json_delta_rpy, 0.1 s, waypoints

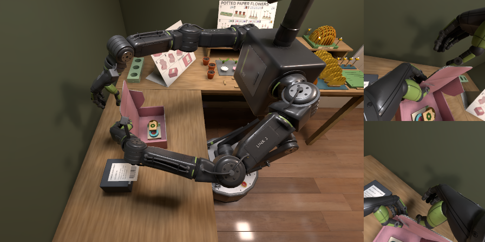R 676 52 1056, -9 8 -99, 100 0 -9, 43, tips 15 18 124, 21 76 125, 3 76 125, -13 77 122, -27 79 110. L 629 73 963, -24 -89 -39, -96 18 20, 2, tips 15 -38 123, 22 -56 124, 4 -56 125, -12 -57 121, -27 -54 109. Base. Camera 476 556 1533, -11 -63 -77, -99 14 2

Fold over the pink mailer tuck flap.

{"right": {"position": {"x": -20.8, "y": 0.6, "z": -2.6}, "rotation": {"roll": -2.4, "pitch": 4.7, "yaw": 0.1}, "grip": 0.46, "thumb": {"thumb_x": -0.1, "thumb_y": -1.7, "thumb_z": -0.7}, "index": {"index_x": 0.0, "index_y": 0.6, "index_z": -0.1}, "middle": {"middle_x": 0.0, "middle_y": -0.5, "middle_z": 0.0}, "little": {"little_x": 0.0, "little_y": 0.2, "little_z": 0.0}}, "left": {"position": {"x": -0.8, "y": 0.5, "z": -7.2}, "rotation": {"roll": 0.4, "pitch": 0.5, "yaw": 0.0}, "grip": 0.00, "thumb": {"thumb_x": 1.3, "thumb_y": -27.2, "thumb_z": -13.6}, "index": {"index_x": -1.7, "index_y": 13.4, "index_z": -5.9}, "middle": {"middle_x": 0.6, "middle_y": 10.1, "middle_z": -5.0}, "ring": {"ring_x": 0.1, "ring_y": 0.9, "ring_z": -0.1}, "little": {"little_x": -0.5, "little_y": -0.7, "little_z": 0.1}}, "base": {"forward": -0.4, "left": 0.2, "turn_left": 0.0}}
